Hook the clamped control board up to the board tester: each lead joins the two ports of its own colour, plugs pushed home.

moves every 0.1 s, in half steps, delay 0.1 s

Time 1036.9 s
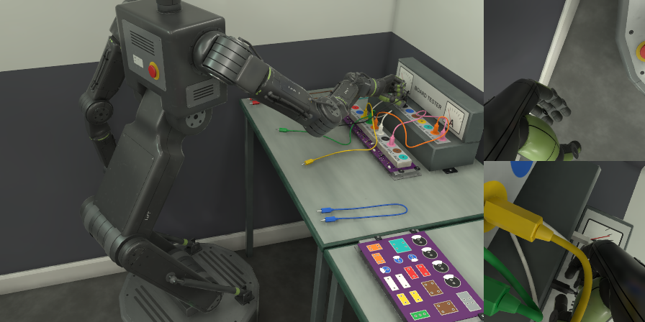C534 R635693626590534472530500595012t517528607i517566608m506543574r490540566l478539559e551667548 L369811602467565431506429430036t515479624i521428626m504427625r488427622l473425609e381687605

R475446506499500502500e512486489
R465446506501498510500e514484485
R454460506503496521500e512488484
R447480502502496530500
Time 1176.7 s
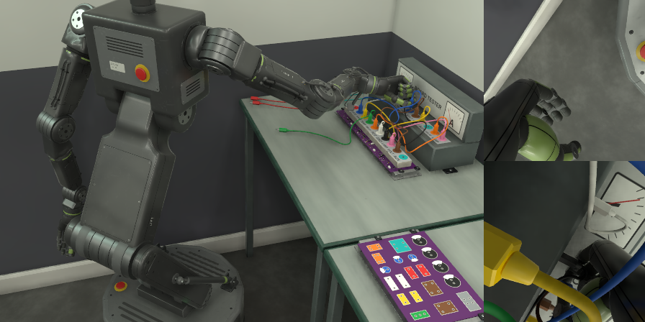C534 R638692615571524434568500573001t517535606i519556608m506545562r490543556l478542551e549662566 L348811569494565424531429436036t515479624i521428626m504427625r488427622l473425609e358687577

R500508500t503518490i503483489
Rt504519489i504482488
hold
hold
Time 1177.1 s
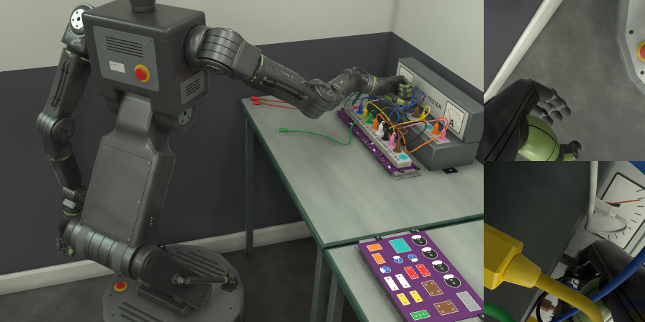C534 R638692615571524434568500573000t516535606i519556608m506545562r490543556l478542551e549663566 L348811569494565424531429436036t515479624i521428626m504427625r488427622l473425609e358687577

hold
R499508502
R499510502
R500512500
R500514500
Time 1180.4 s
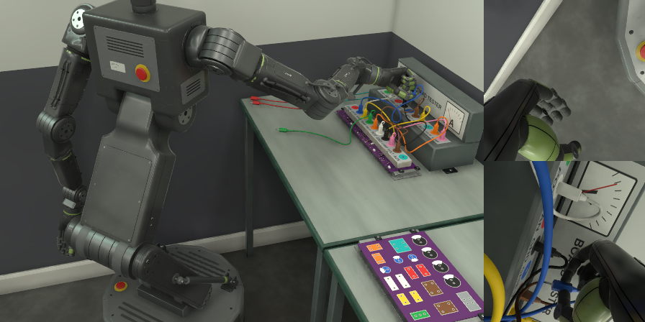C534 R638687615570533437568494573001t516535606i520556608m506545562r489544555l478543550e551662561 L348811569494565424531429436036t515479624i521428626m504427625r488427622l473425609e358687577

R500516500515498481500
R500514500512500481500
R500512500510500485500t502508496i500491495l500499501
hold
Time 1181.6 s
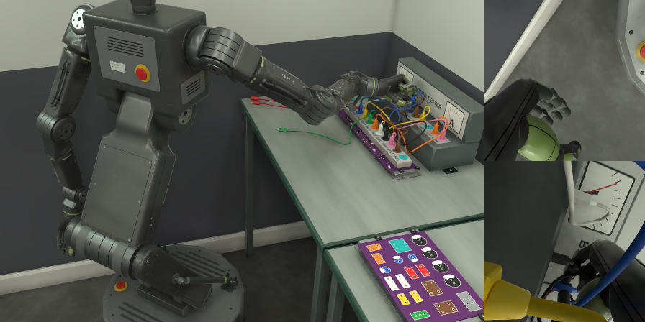C534 R638690615575528441565478572001t516534606i520556608m506545562r489544555l478542551e549665561 L348811569494565424531429436036t515479624i521428626m504427625r488427622l473425609e358687577

R498504503491500499500t502510495
R497506501i502491495
R498506499
R499506502
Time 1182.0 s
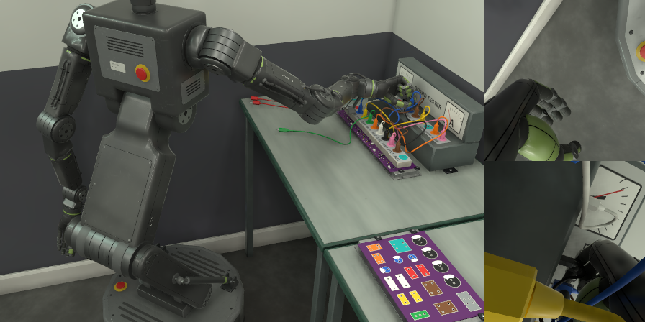C534 R638692615575525439565482573001t516534606i519556608m506545562r489544555l478542551e548665562 L348811569494565424531429436036t515479624i521428626m504427625r488427622l473425609e358687577

Rt503511495i502490494
R499506502t503513494i502488493
R500506500t503510496i501491495
Rt503511495i501489494
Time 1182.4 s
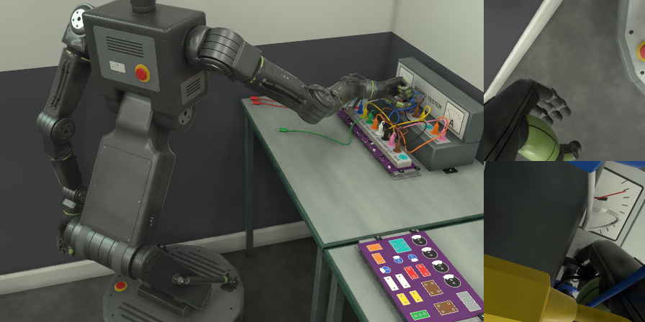C534 R638692615575525439565481573001t516535606i519556608m506545562r489544555l478542551e548665563 L348811569494565424531429436036t515479624i521428626m504427625r488427622l473425609e358687577

R497504501t504513493i502487492
Rt503515492i501485491
Rt504517490i502484489
R500504500t504518489i503483488
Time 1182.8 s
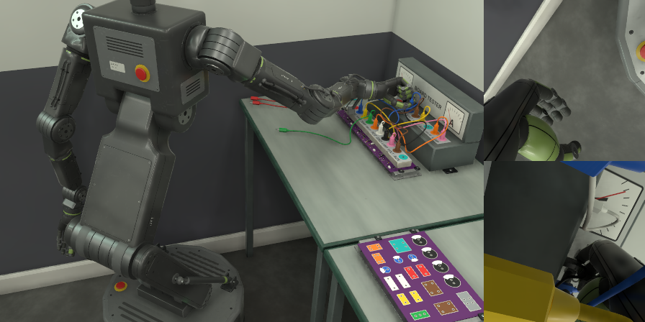C534 R638693615575525439565481573000t515535606i519556608m506545562r489544555l478542551e548665563 L348811569494565424531429436036t515479624i521428626m504427625r488427622l473425609e358687577

R500504500502500504500t505522486i504479485r500499500
R500504500512500510500t506525484i506477483
R500504500524500515500t506525483i505477482e508492479
R498508499528500515500
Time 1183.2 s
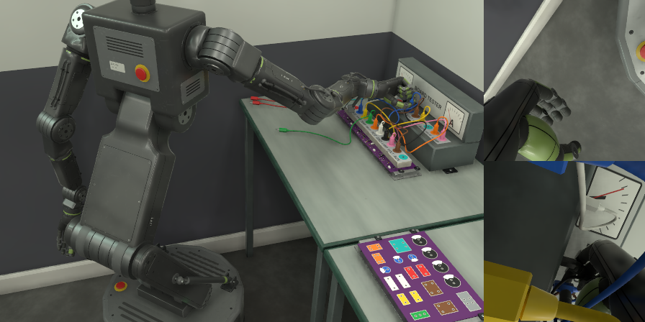C534 R638693615574535442567479572000t514536606i519555607m506545562r489543556l478542551e549665561 L348811569494565424531429436036t515479624i521428626m504427625r488427622l473425609e358687577

R498510499525498513500
R496516500517498506500
R491520499510500499500
R490522501507500497500
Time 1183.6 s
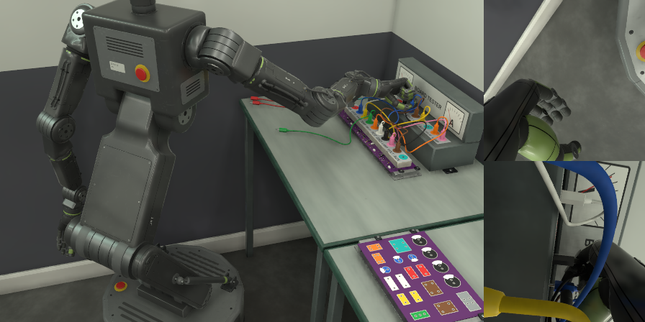C534 R638695615572546448567472569000t513537605i519556608m506545562r489543556l478542551e549665558 L348811569494565424531429436036t515479624i521428626m504427625r488427622l473425609e358687577

R490528501507498497500
R489530498504498498500
R489532495
R490530496499500502500
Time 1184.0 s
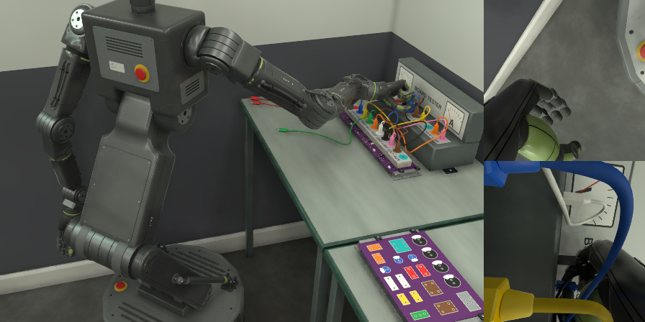C534 R637696615574545450566467568000t512539605i519557608m506545562r489543556l478542551e549666556 L347811569494565424531429436036t515479624i521428626m504427625r488427622l473425609e358687577

Ri506474481
hold
R492528497
hold
R495532497
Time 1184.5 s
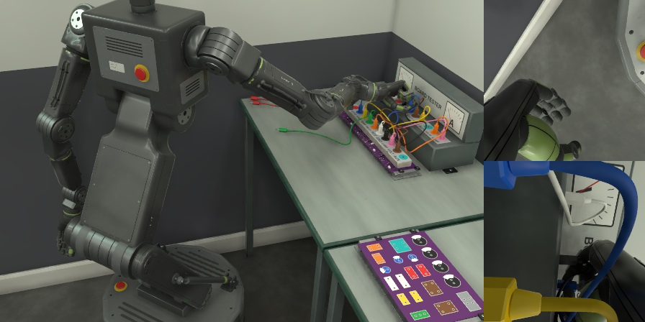C534 R637696615574545450566466567000t511539604i518558608m506545562r489543556l478542551e549666557 L347811569494565424531429436036t515479624i521428626m504427625r488427622l473425609e358687577

R497534498
R497534498
hold
hold
R498528499493500507500t510521486i506474482m500500501
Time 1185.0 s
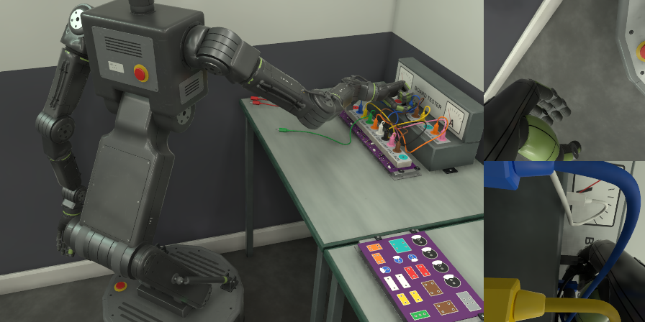C534 R637696615574545450566466567000t511539604i518558608m506545562r489543556l478542551e549666557 L347811569494565424531429436036t515479624i521428626m504427625r488427622l473425609e358687577

R500520500488500511500t509514491i504481488m500499503r500499502l500499501
R500514500488500511500t507502498i501495496m500498507r500499503l501499503
R501508503488498511500t505494502i499504499m500500508r500498506l501498508
R502504504488498511500t506493503i499505500m500501508l501499505
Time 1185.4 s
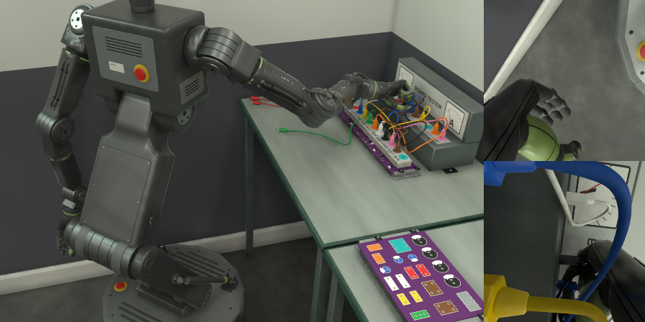C534 R638696615571547448568474569000t512537604i518558607m507543567r490542558l478541553e549665558 L347811569494565424531429436036t515479624i521428626m504427625r488427622l473425609e358687577

R502496504487500509500t506493503i499505501m500500504
Rt506494501i500502500m499500505r500500502l500500502
R500498500m499500504
R500490500i500499500m500500503r500500502
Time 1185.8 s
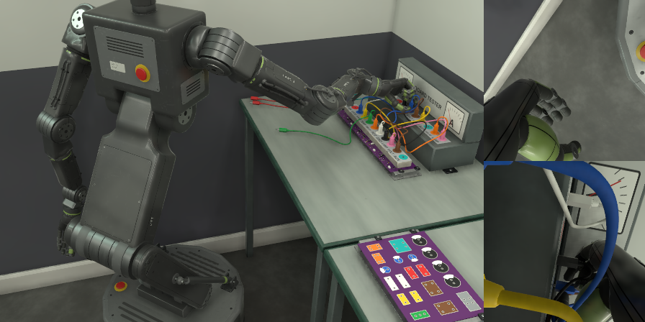C534 R638696615569547445568482571008t517531606i518563608m506544574r490541563l478540558e550664559 L348811569494565424531429436036t515479624i521428626m504427625r488427622l473425609e358687576

R500480500t503498501r500500502l501500501
R500474500r500500502
R499474502t500500501m500500499
R499482502500500500500t498502500r500500501
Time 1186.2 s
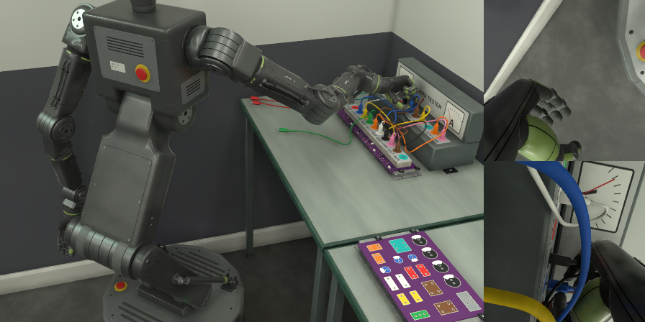C534 R638692615569547445568482571009t520529607i518563608m506544576r490541565l479539559e551663558 L348811569494565424531429436036t515479624i521428626m504427625r488427622l473425609e358687576

Rt497502499
Rt498502499
hold
Rt500504500i501495500
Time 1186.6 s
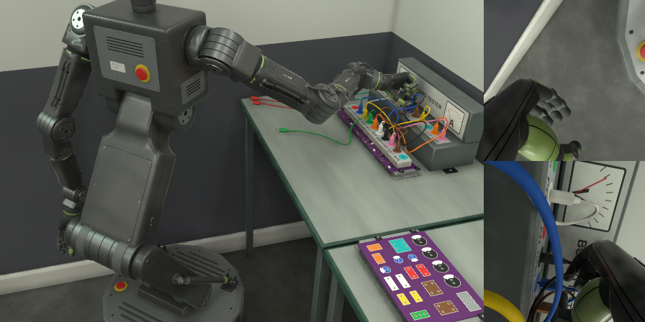C534 R638690615569547445569482571007t518531606i518563608m506544575r490540566l479539559e551662558 L348811569494565424531429436036t515479624i521428626m504427625r488427622l473425609e358687576

Rt500504500
Rt500504500i501495500
Rt500498500i500495500
Ri500495500
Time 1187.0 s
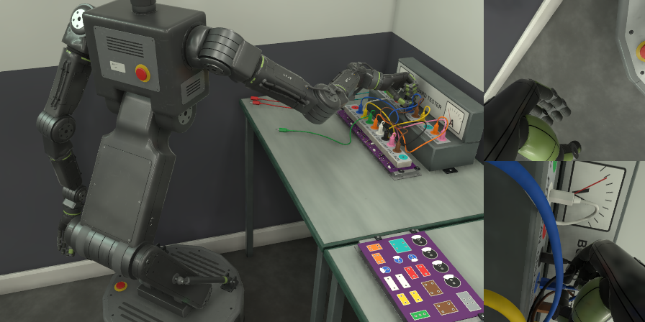C534 R638690615569547445569482571001t518534607i519557608m506544575r490540566l479539559e551662558 L348811569494565424531429436036t515479624i521428626m504427625r488427622l473425609e358687576

Ri501495500
Rt500502499i500498499
Rt501510496i502493495m500500497r500500498l500500498
Rt502517491i503487490r500500497
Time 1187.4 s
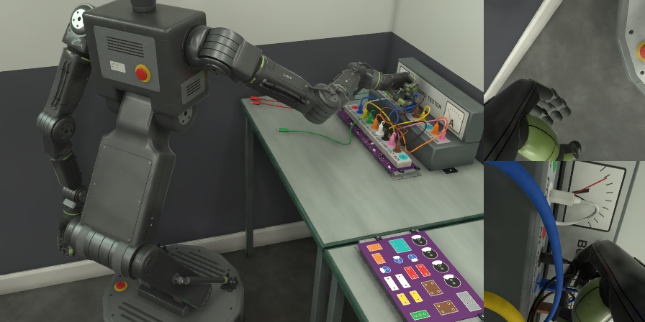C534 R638690615569547445569482571000t518533607i519553608m506544574r490540565l479540559e551662558 L348811569494565424531429436036t515479624i521428626m504427625r488427622l473425609e358687576

R497498501t503522487i504481486m500500497l501500497
Rt503520488i503484490m500500497r500500497
Rt502516491i502488494m500500497r500500497l501501498
Rt503518490i503486492m500500497l500500498
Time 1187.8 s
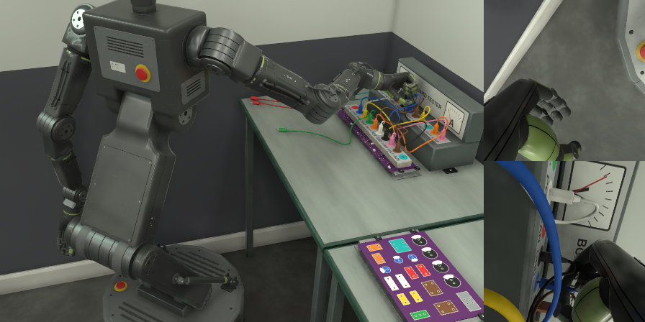C534 R638690615569547445569482571000t517536606i520550606m506544569r490540561l479540556e551662558 L348811569494565424531429436036t515479624i521428626m504427625r488427622l473425609e358687577

Rt503520487i503484489m500500497r500501497l500500498
Rt504521486i504483488m500500497l500500498
Rm500500497r500501497l500501498
Rm500500497l500501498
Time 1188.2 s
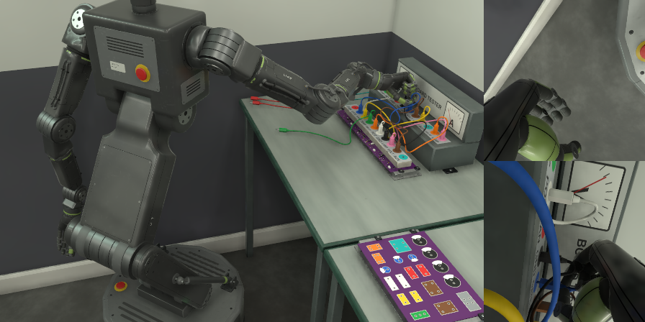C534 R638690615569547445569482571000t517537606i520550606m507544566r490541558l478540553e551662558 L348811569494565424531429436036t515479624i521428626m504427625r488427622l473425609e358687577

Rt503521486r500501498l500501498
R497504501
R498510499i504482488m500501499r500501499l500501499
R498516499
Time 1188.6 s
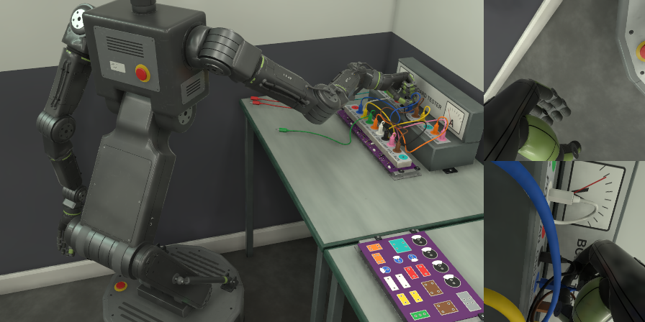C534 R638690615569547445568482571000t517537606i520550606m507544564r490542556l478541551e551662558 L348811569494565424531429436036t515479624i521428626m504427625r488427622l473425609e358687577

R497522498
R497528498
R498532496
R498538496
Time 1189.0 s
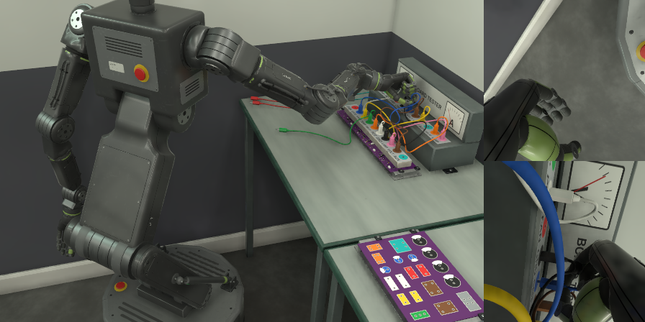C534 R638690615570547445568480570000t517537606i519551606m507545563r490542556l478542551e551663558 L347811569494565424531429436036t515479624i521428626m504427625r488427622l473425609e358687577

R498542496
R497542498
hold
hold
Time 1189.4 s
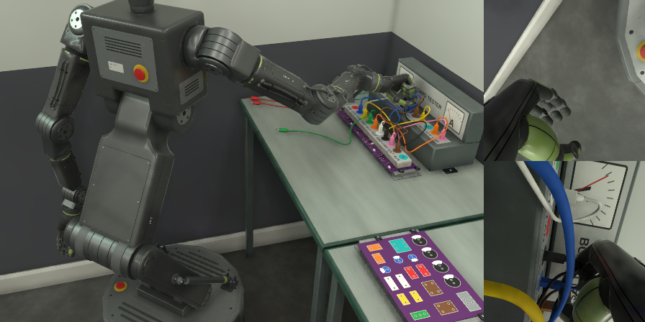C534 R638692614569547445568480570000t516538606i519552606m507545563r490542556l478542551e550663558 L347811569494565424531429436036t515479624i521428626m504427625r488427622l473425609e358687577

hold
R496526500
R497516501
R498508503
R498500503
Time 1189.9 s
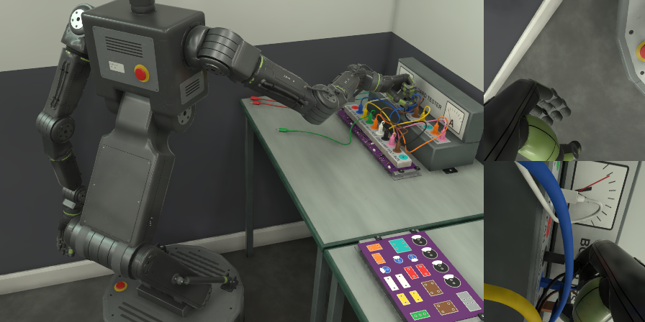C534 R638692615569548445569482570000t516538606i519551606m507545563r490542556l478542551e551663558 L348811569494565424531429436036t515479624i521428626m504427625r488427622l473425609e358687577

R497492505
R497486505
R497484505
Rt504521485i504481486r500501500
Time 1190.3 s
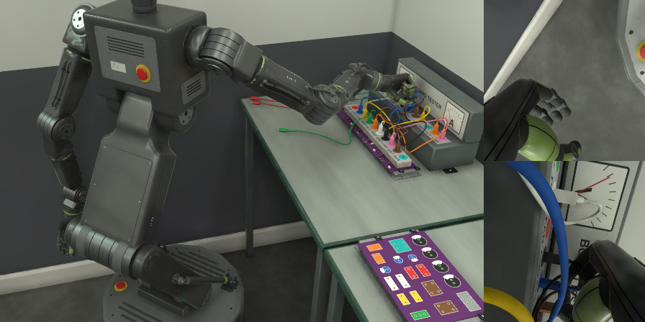C534 R638691615569547445569483571000t517538607i519551607m507545563r490542556l478542551e551663558 L348811569494565424531429436036t515479624i521428626m504427625r488427622l473425609e358687576

hold
hold
R496496500
R496496500500500500500
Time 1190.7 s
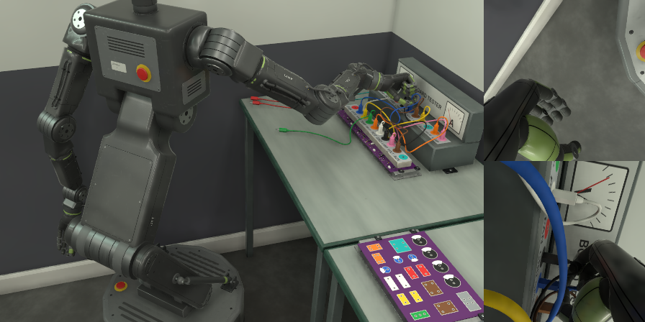C534 R638691615569547445569483571000t517537607i520550607m507545563r490543556l478542551e551663558 L348811569494565424531429436036t515479624i521428626m504427625r488427622l473425609e358687577

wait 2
R497496501500500500500
hold
R497496501
hold
Rt503522485
Rt503519487i504484488m500500501r500500501l500499501
Rt502508495i501497495m500499505r500499502l501498503
Rt500494499i498511500m500499506r500499505l501499505
